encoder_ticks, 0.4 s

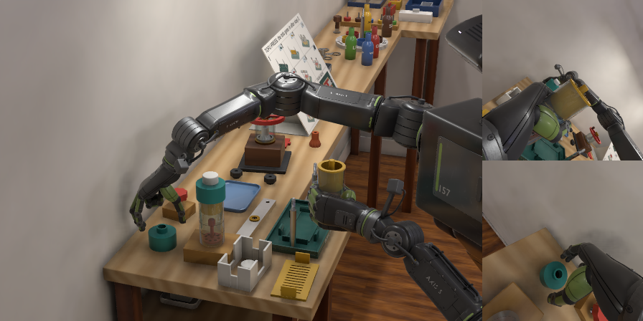R joints 103 52 -108 70 -101 66 -129, 605 -421 63, -13 8 -99, 86 -49 -16, 78, tips 15 0 124, 23 93 125, 6 93 126, -10 40 66, -21 39 60. L joints 48 25 -59 124 42 -24 106, 357 -138 218, -35 -94 5, -94 34 -5, 10, tips 14 -25 122, 17 -55 122, 5 -45 120, -13 -49 120, -30 -62 108. Torso joints 397. Base. Camera 1237 1074 978, -44 -79 -43, -87 50 -1
3217,2644,819,2844,894,2799,582,78,15,0,124,23,93,125,6,93,126,-10,40,66,-21,39,60,2592,2337,1381,3458,2531,1774,3255,10,14,-25,122,17,-55,122,5,-45,120,-13,-49,120,-30,-62,108,397,0,0,2048

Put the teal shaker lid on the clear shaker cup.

3178,2644,812,2845,877,2759,601,78,15,-1,124,23,93,125,6,93,126,-10,40,66,-21,39,60,2593,2338,1381,3459,2531,1773,3256,0,14,-59,111,19,-37,116,4,-44,119,-12,-47,119,-30,-60,108,397,0,0,2048
